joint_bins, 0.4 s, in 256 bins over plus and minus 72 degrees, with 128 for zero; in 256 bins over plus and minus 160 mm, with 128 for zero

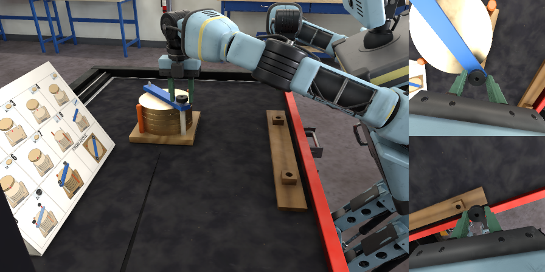R joints 131 35 -76 125 112 -102 -84, 357 -123 125, 0 -2 -100, -5 -100 2, 35. L joints 140 4 -107 41 116 -97 128, 644 95 149, 0 -1 -100, -100 -5 0, 44. Torso joints 391. Base. Camera 409 950 528, 17 -85 -50, -98 -19 -1

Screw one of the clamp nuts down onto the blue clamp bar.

128 128 128 128 128 128 128 0 128 129 128 129 128 129 158 101 128 128 128 128
